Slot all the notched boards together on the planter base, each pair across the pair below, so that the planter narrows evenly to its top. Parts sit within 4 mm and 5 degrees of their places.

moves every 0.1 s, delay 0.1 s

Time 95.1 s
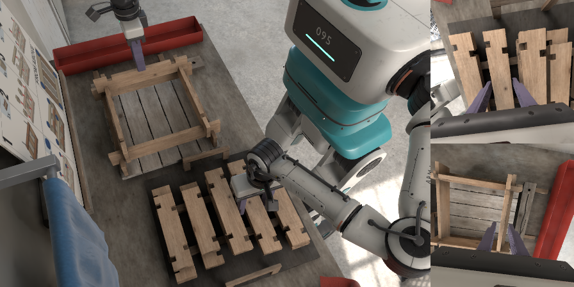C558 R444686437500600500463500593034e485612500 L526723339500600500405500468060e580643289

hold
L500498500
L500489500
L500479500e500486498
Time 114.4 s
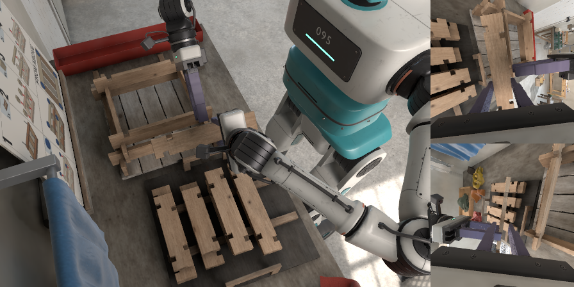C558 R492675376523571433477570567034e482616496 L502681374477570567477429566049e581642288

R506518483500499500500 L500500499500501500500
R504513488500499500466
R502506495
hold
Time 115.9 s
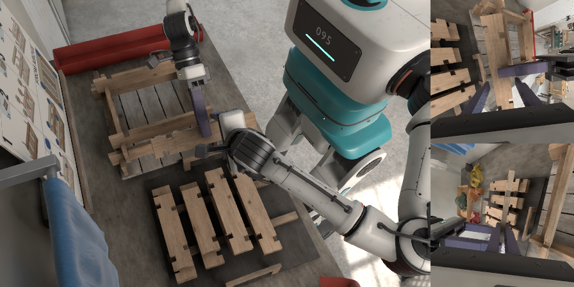C558 R495682370524571434476570567011e478617488 L502681374477570567477429567072e580642288

R497500502501498500500 L505489486499497500490
R492500505504494501500 L507489482497493499500
R485500510507488504500 L508496481494487497500e518482492
R478499514509482505500 L507507484491481495500
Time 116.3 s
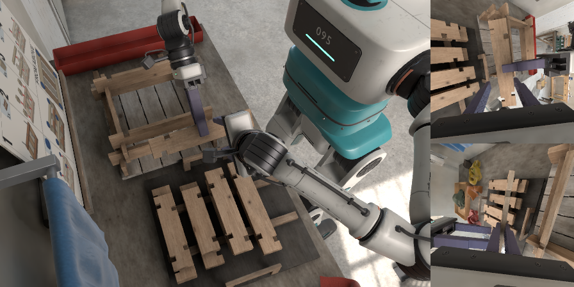C558 R491682372528575440468566568011e478618486 L505677366471574561469433567062e587637285

R474498517511479507500 L507515487490477494500
R471498518512477508500e496489474 L507517488490475493500
R469498519512476510500 L508516487490475491500
R467498519511476512500 L509516487491475490500
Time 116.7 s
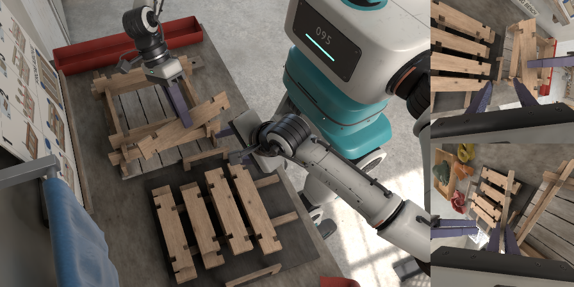C558 R480681379535585462443552563011e476616479 L508683361462584540443445561062e589632284

R465498519509476513500 L509517487492475490500
R465498519508475513500 L510517488493475489500
R464499519507475513500 L511516488494475488500
R462500519506475513500 L512516489495475488500
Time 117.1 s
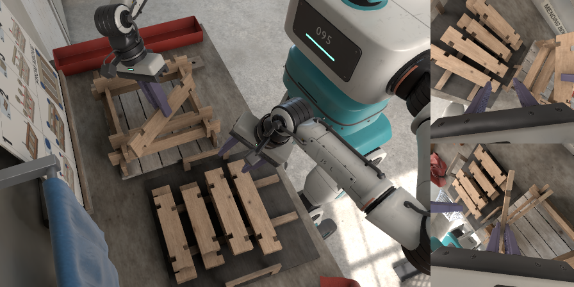C558 R464680388527596488412530538011e475612465 L512691355467594514414465536062e581628287

R461500519504474512500 L512516489496475488500
R462500518502473511500 L512515490498475488500
R461501517501473510500 L513515491499475487500
R461501516500473510500 L513516491500475487500
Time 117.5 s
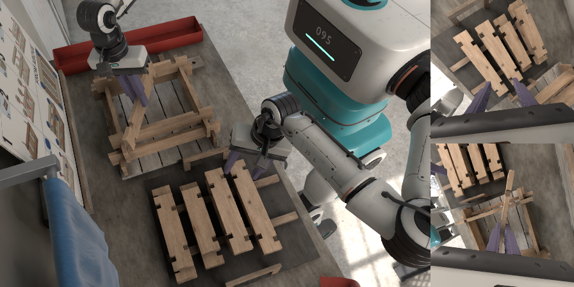C558 R447680396513599499401513501011e476612462 L518698351483599500401483501062e575628290

R464501515499474509500 L512515492501477488500e493502504
R468501514498477508500e499499504 L511514494501480490500
R475502510499483506500 L508512496501485493500
R484504506499490504500 L504514498501492496500
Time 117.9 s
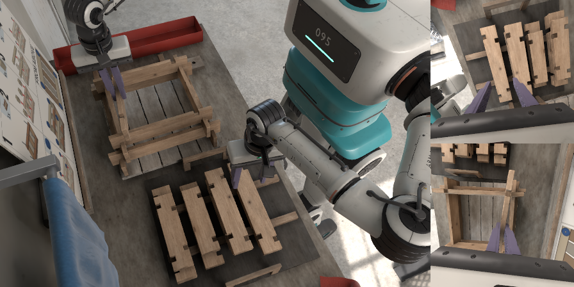C558 R434680402503600500405503470011e476613463 L522703348497600499404497473062e572629291

R493508503499495502500 L502513499501497498500
hold
L500501500
hold
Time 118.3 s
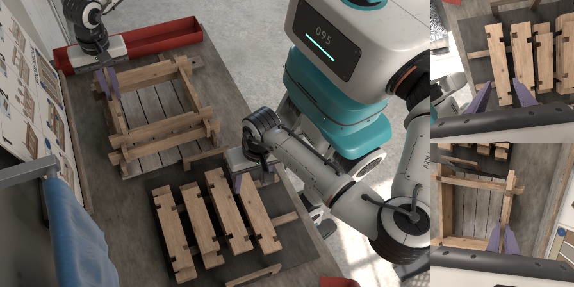C558 R431683403500600499407500463011e475614464 L523707348500600500405500469062e572631292

hold
hold
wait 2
R500502501501500500500 L501505501500499500500
R500506501 L501511501
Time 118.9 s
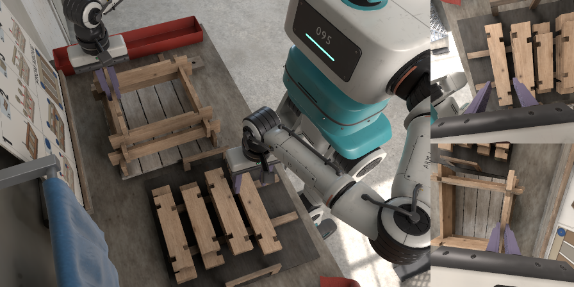C558 R431682403500600499407500464011e475614464 L523707348500600500405500469062e572631292

R500509501 L500515501
R500510500 L499515500
R500511500 L500516500
R500512500 L501516500
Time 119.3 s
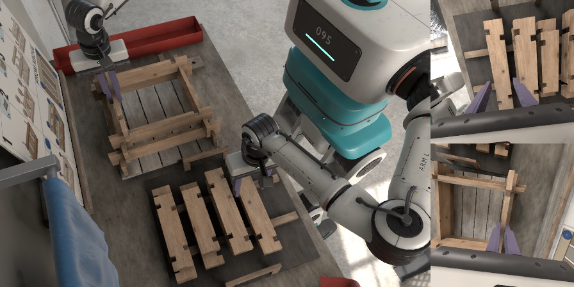C558 R431686403500600500407500464011e475615464 L523714348500600500405500468062e572634292

R500511500 L500514500
R500509500 L500510500
R500505500500500501500 L500505500
hold
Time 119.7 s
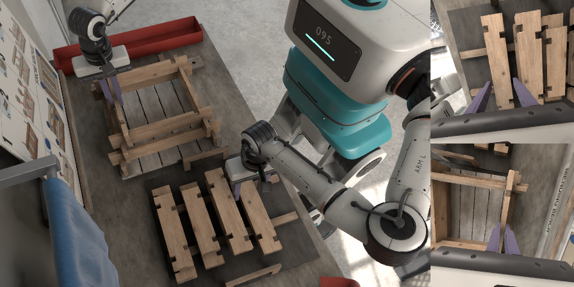C558 R431691403500600501407500464011e475617464 L523719348500600500405500468062e571637292

hold
R500502500500500499523 L500500500500500500460
L500500500500500500460
L500500500500500499460
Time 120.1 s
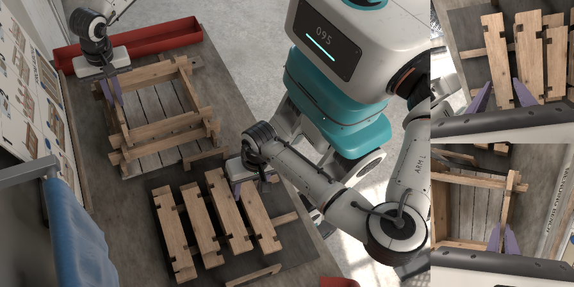C558 R431691403500600501407500464011e475617464 L523719348500600500405500468062e571637292

hold
L500500500500500500460
L500500500500500501490
R500498500 L500499500500500500490
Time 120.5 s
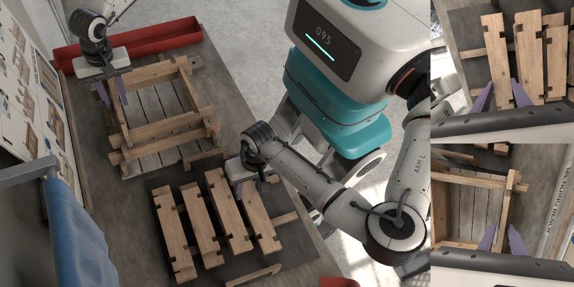C558 R431691403500600501407500464034e474617464 L523719348500600500405500468049e571637292

R500489500 L500490500500500500490
R501478500 L499479500
R505468499501503499500 L499466501500502501500
R512465497502508496500 L497459502499506502500
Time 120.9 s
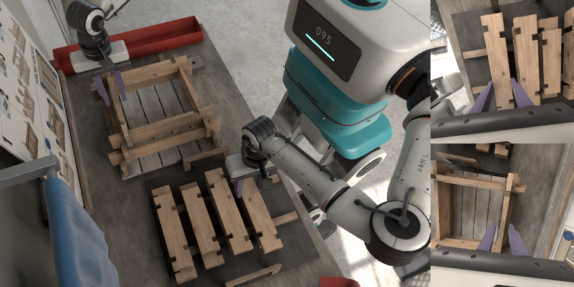C558 R432685403500600501407500464034e475615464 L523713348500600500405500468049e572635292

R522475493502516492500 L492466505498513506500
R531489491502522489500 L488477510498521510500
R535496489502525488500 L486483512499524512500
R536496488501526488500 L485484512500525513500
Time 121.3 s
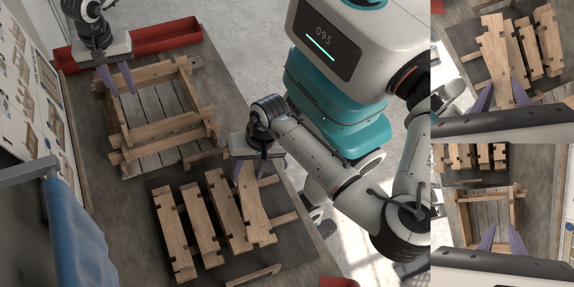C558 R442676400513599502401513490034e476611461 L519700351488599499401488492049e572629292

R536495487499525487500e500499507 L486485513501525513500e510495496
R535495487498525487500 L486484514502525513500
R534495487497525488500 L486484514504524512500
R534495486496525488500 L487484514505524511500
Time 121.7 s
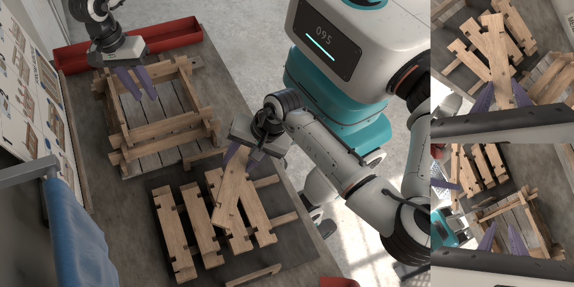C558 R460674393531594490411533530034e476611465 L512692358469594511411467532049e577627289

R534494485494526488500 L488484515506525511500
R534495485493526489500 L488484516507525511500
R533494485492525490500 L489484516508525511500
R531493484491525490500e507502535 L489483516508525510500
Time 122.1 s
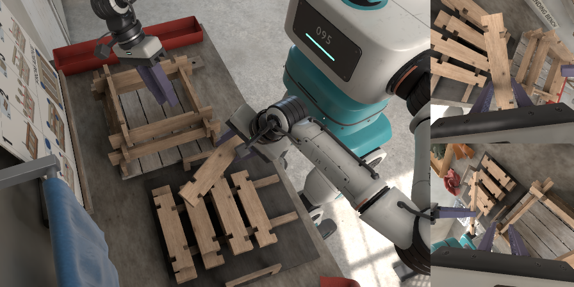C558 R474671387538587467434550557034e477613478 L507685364463587534435450557049e583631286

R530494484490526491500 L490483516509524509500
R529495485490525492500 L491483516510524508500
R526495487491522494500 L493485514510522507500
R521495488492519496500 L494487512509519505500e492510504
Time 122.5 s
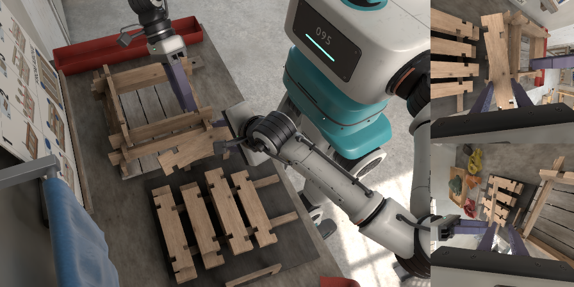C558 R486669381532577445461563567034e480614490 L503679370468577555461436567049e583635286

R515496491493514497500 L496490509506514503500e491505504
R510497495495509498500 L498494505504509502500
R505499498 L499497503502504502500
R502499499499501500500
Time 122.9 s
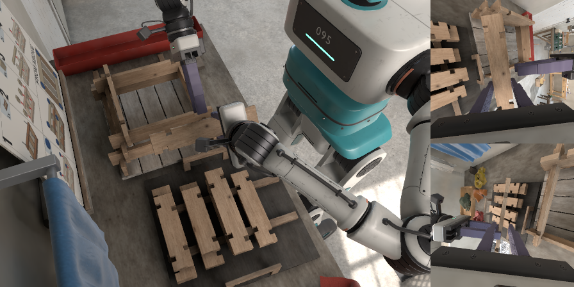C558 R492667378523571434476570567034e483614497 L502675374477570567477429566049e580639288

hold
hold
R503509492
R506517484
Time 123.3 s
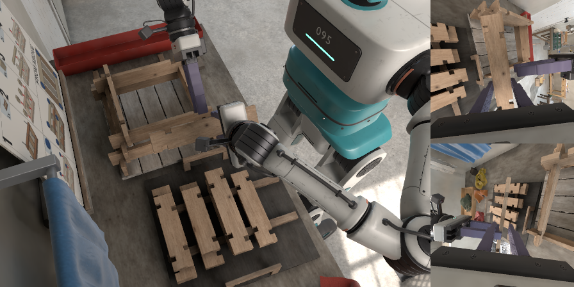C558 R492669376523571433476571567034e482614496 L502675374476571567477429567049e580639288

R506520482
R505516485500500500466
R503509492
R501503497500500500500
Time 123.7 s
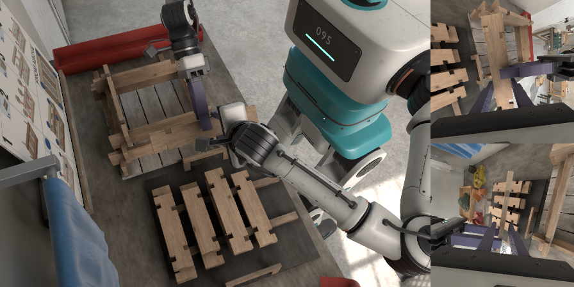C558 R494675370523571434476571567034e479614489 L502675374476571567477429567049e580638288

R500500500
hold
hold
L500500499500500500523
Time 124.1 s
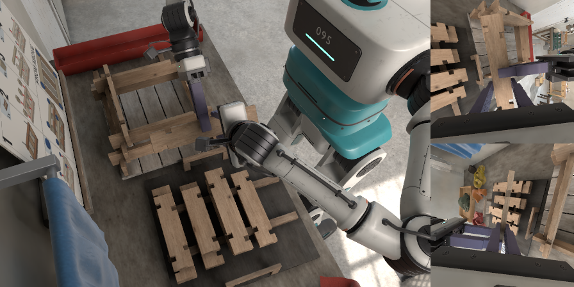C558 R494675370524571433476571567011e479614489 L502675374476570567477429566049e580639288

hold
hold
hold
L500499499
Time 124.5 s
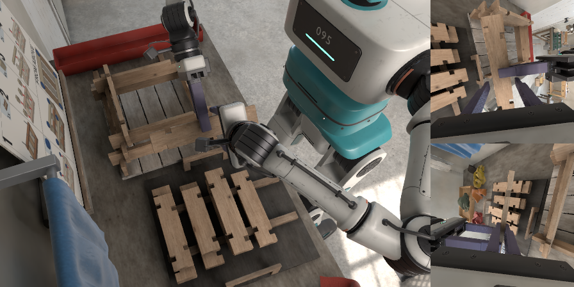C558 R494676370524571434476570567011e479614489 L502675374476570567477429566072e580639288

L502495495
R500500500501499500500 L503490489499500499490
R499500505503496501500 L502488482498497499500
R498499511505491502500 L498491477496492499500
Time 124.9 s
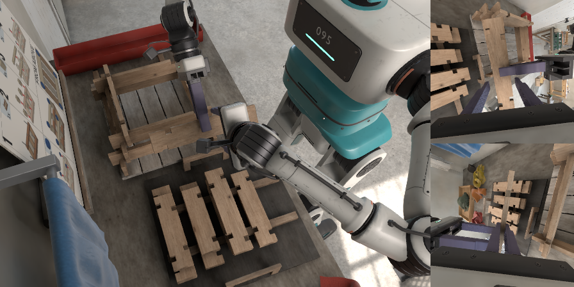C558 R494676370524572435475569567011e479614488 L503672370476571566476430567072e581638287

R496499517508486504500 L491502475493485497500
R496499522510481505500 L484513475491480495500
R495498525511478507500 L481519474491477494500e495486501
R494498528511477508500 L481519474491477493500e492485503
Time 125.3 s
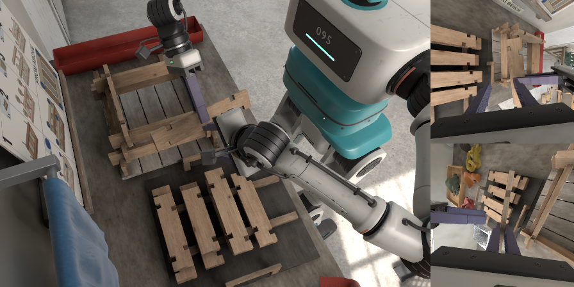C558 R492675380534582454451557566011e478613485 L497676358465580548452441565062e584632286

R492497529511477510500 L482518474491477492500
R491498528511476511500 L483519474491476491500
R491498528510476512500 L484519474492476491500
R490498527508476512500 L484518474493476491500
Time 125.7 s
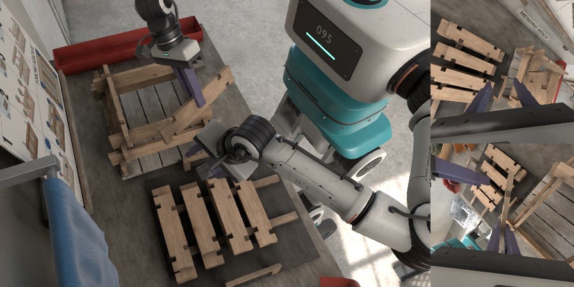C558 R489674391533592477425540553011e478610481 L490683348463589527428454552062e579628288

R490498528506476512500 L485518475494476490500
R489499528505475512500e504493503 L485518475495477489500
R489500528503474511500e505494508 L486518476496477489500e475495516
R489500528502474509500e505496512 L486517477497477489500
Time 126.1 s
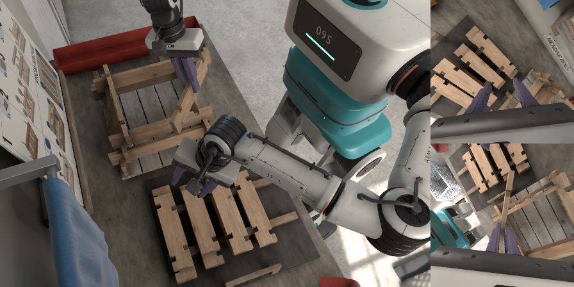C558 R485674403520598495405521524011e479606481 L483691337472596508408471525062e569627293

R489500528501474509500e504501516 L486517477498477489500
R489501527500474508500e504505518 L487518477499477489500
R489502525499475508500e506505521 L487518478500477489500
R490503522499477507500 L487518479501477489500
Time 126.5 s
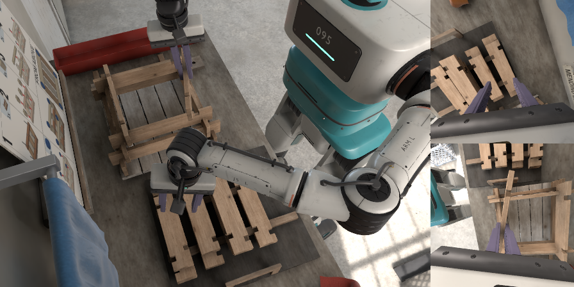C558 R480674415508600501401508485011e481607488 L477698327488599499401488492062e558626302

R493509516499483505500 L489519484501481491500
R496516509499490503500 L492522488501487494500
R499518504 L496520493500493498500
R500515501 L498515497
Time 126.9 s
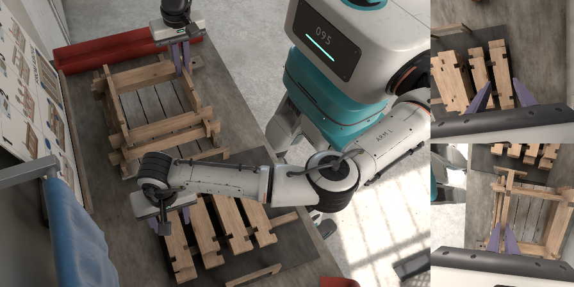C558 R477679421500600500407500463011e483610495 L474707321501600500406501467062e548632313

R500509500 L499508499
L500503500
R500500500500500500500 L500500500500500500500
hold
hold
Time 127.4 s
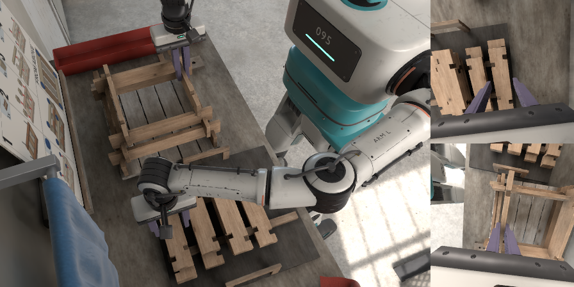C558 R477682421501600500407501463011e483612496 L473710320500600500406500466062e547634314

hold
hold
R501502500 L500502500
R501505500500500501500 L500505500
R500509500 L501508500
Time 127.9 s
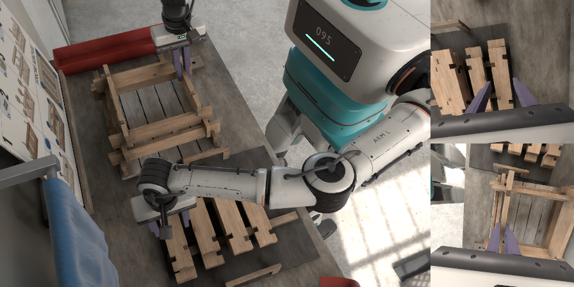C558 R478683421500600500407500463011e483612496 L473711320500600500406500466062e547634314

R500511500 L501509500
R500512500 L500509500
R500511500 L500508500
R500511500 L500507500
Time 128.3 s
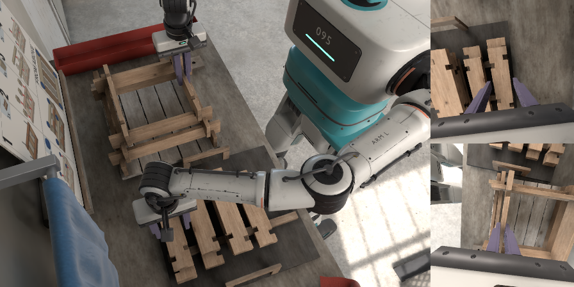C558 R477688421500600500407500463011e482614496 L473715320500600500406500466062e547637314

R500510500 L500505500
R500506500
hold
hold
R500502500500500500523 L500500500500500500460
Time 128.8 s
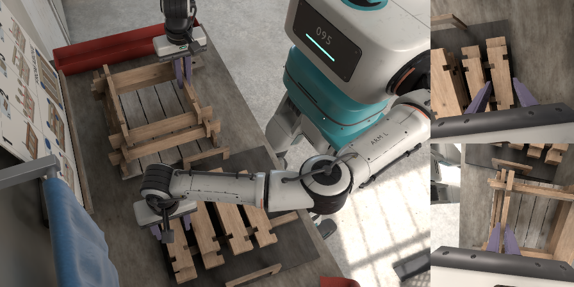C558 R477691421500600500407500463011e482615495 L473716320500600500406500466062e547638314

L500500500500500500460
L500500500500500500460
L499500500500500500460
L500500500500500500490
L500500500500500500490
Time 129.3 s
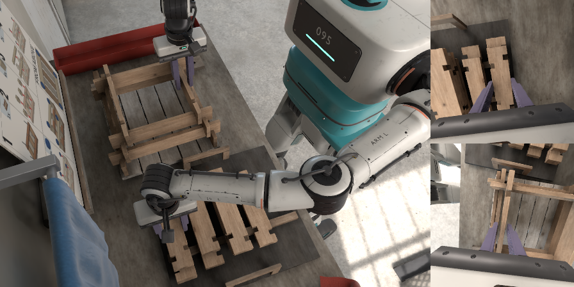C558 R477691421500600500407500463034e482615495 L473716320500600500406500467049e547638314

R500497500 L503496501500500500490
R500492500 L508490503
R500488500e502492499 L518488507e516488481
R500485500 L532493513501501500500e523490472
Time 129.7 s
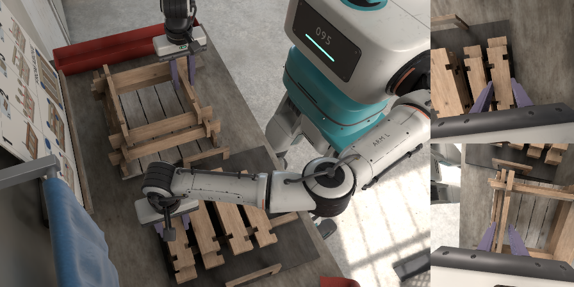C558 R477690421500600500407500463034e482615496 L475715321500600499406500467049e549636312

R500483500 L537500514e525494473
R500483500 L532505512
R500486500 L521507509
R500490501 L509510504
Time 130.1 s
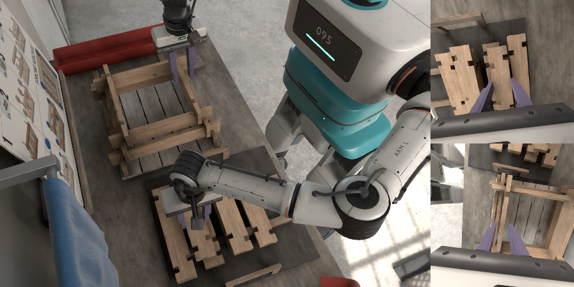C558 R477683421499600500407499463034e483611496 L488713326499600500405499467049e559633301

R500493500 L501508501500500500513
hold
L500501500
R499500500
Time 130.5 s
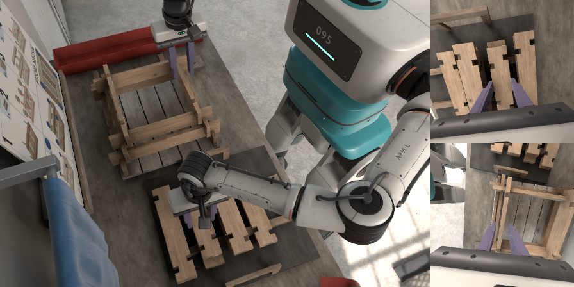C558 R478680421500600500407500463034e483610496 L491716327500600500405500467059e560635300

hold
hold
L500494500
L500483500
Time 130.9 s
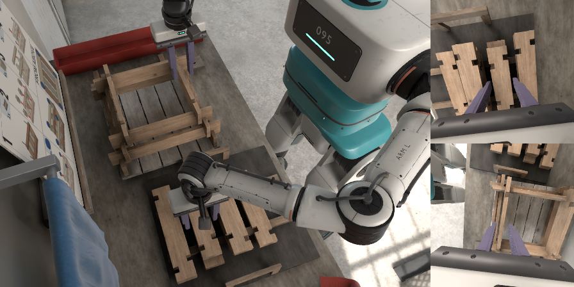C558 R477680421500600500407500463034e483610496 L491716327500600500405500467062e560634300

L490476501
L473478503
L460486504
L455495504
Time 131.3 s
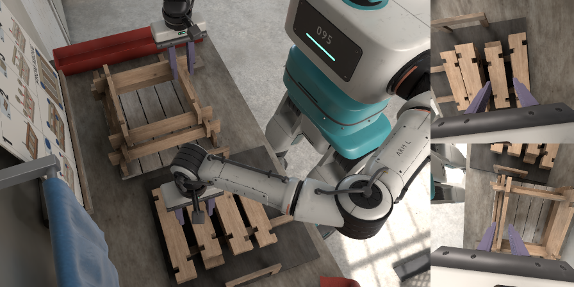C558 R477680421499600500407500463034e483610496 L483707328500600500405500467062e553632307

L464503504
L480510502
L492511500499499501500
L497506499
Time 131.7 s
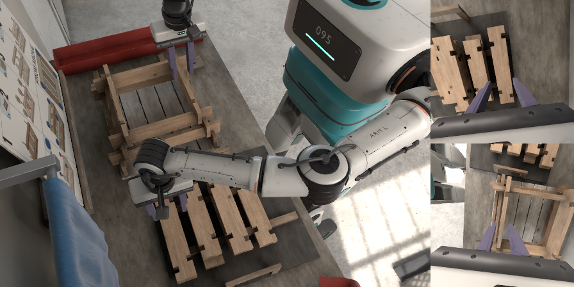C558 R477680421499600500407500463034e483610496 L471709329501600500405501467062e545634318

hold
L500501500
hold
hold
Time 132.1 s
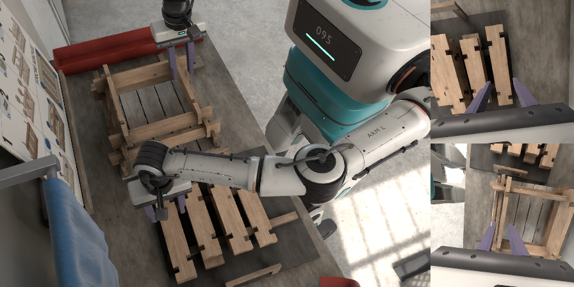C558 R477680421500600500407500463034e483610496 L470710329500600500406500467062e544635318

hold
L500509500
L500518500e498506503
L500522500500501499500
